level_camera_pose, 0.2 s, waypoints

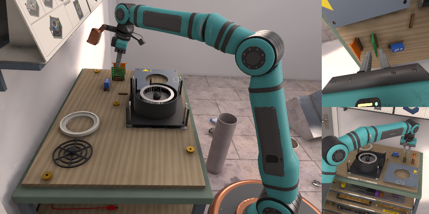R -167 456 1015, -21 98 -1, 4 0 -100, 22. Camera 560, 4 56 83, 100 -7 0
R458614504479598499504500400022

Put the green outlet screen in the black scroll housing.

R458620504479598499504500400022
